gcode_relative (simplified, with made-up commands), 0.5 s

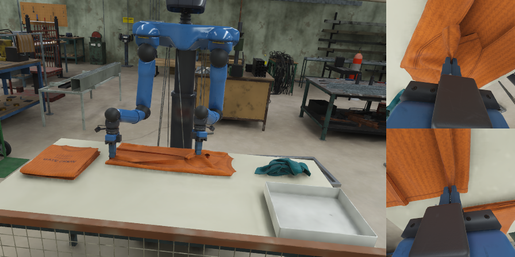R 451 -318 40, 8 0 -100, 100 0 8, 7. L 385 141 69, 19 0 -98, -86 -49 -17, 4. Base. Camera 1822 178 736, -94 -5 -35, -7 100 6

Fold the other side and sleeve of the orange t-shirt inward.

T1 G91 G1 X-6.0 Y-0.3 Z-12.4 A0.0 B0.5 C0.0 S7.0
T2 G91 G1 X-14.8 Y1.2 Z-28.9 A-0.2 B5.2 C2.7 S6.3
